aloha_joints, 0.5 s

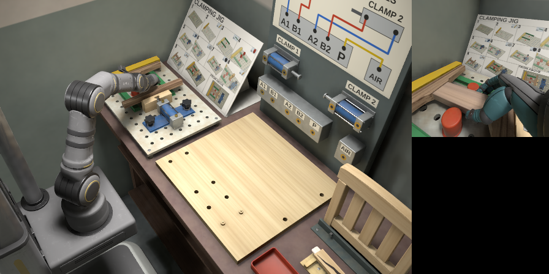R joints -29 20 9 105 -13 5 60, 482 362 78, 0 59 -81, 100 2 2, 38, tips 14 13 105, 18 63 106, 3 63 106. Torso joints 394. Base. Camera -52 -812 1078, 40 58 -71, 82 -57 0
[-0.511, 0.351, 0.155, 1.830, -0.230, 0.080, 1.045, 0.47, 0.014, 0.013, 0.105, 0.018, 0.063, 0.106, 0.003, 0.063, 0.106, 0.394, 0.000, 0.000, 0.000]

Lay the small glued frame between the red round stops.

[-0.531, 0.370, 0.129, 1.848, -0.232, 0.042, 1.050, 0.28, 0.017, 0.053, 0.090, 0.017, 0.041, 0.099, 0.004, 0.049, 0.101, 0.394, 0.000, 0.000, 0.000]
